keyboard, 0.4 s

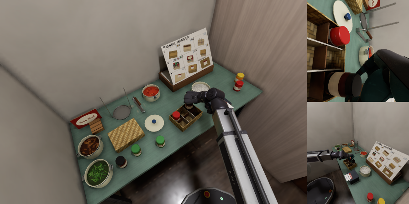R 162 735 580, 7 83 55, -99 1 11, 23, tips 15 15 122, 15 74 123, 7 33 70, -8 28 65, -17 31 57. Base. Camera 847, -8 77 63, 99 11 0

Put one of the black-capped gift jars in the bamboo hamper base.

> f31 x15
